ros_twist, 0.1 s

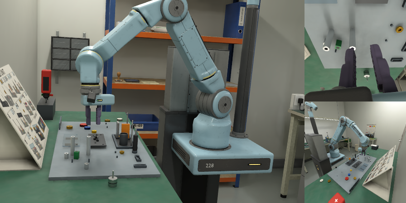R 179 -481 116, 10 2 -100, -23 97 0, 21. Base. Camera 1244 -527 383, -96 23 -18, 22 97 6

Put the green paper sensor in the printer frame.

twist: {linear: {x: 0.129, y: -0.113, z: -0.032}, angular: {x: -0.04, y: -0.11, z: -1.30}}
gripper: {position: 0.021}
cmd_vel: {linear: {x: 0.000, y: 0.000}, angular: {z: 0.00}}
